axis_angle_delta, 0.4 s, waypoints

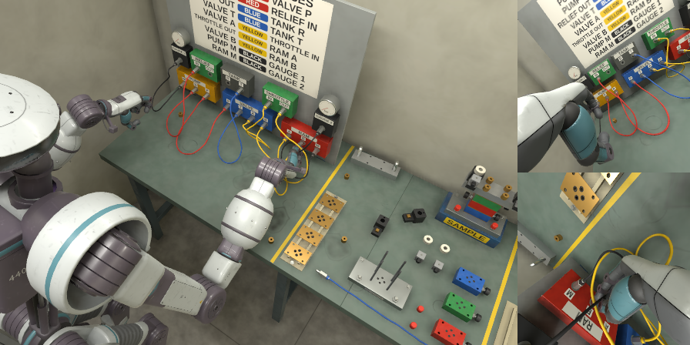R 829 -243 898, 97 24 -2, 0 -9 -100, 0, tips 25 48 150, 35 62 153, 11 71 157. L 579 278 974, 34 -1 -94, -94 0 -34, 18, tips 24 -31 133, 25 -85 135, 9 -54 93. Base. Camera -67 -651 2067, 50 32 -80, 56 -83 2

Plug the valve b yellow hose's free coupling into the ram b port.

right position: 0.4 0.1 0.2; rotation: 0.07 -0.99 -0.12 0.3; thumb: 0.0 1.7 -0.5; index: -0.4 -0.9 -0.3; middle: -0.4 -1.9 -0.9
left position: 0.1 0.0 -0.1; gripper: 1.9; thumb: 0.0 0.0 0.0; index: 0.0 0.0 0.0; middle: 0.0 0.0 0.0
base: 0.0 0.0 0.0
